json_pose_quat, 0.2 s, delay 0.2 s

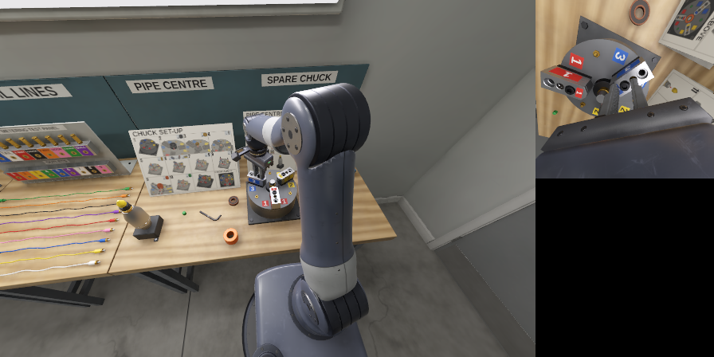R 498 139 153, -1 0 -100, 73 68 -1, 24. Base. Head -5 50. Camera 18 147 699, 64 -6 -77, -9 -100 0
{"arm": {"position": [0.498, 0.139, 0.153], "rotation": [0.002, -0.399, -0.917, 0.003], "gripper": 0.024}, "base": [0.000, 0.000, 0.000], "head": [-0.088, 0.874]}

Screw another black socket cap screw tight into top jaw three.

{"arm": {"rotation": [0.003, -0.253, -0.967, 0.001], "gripper": 0.000}}
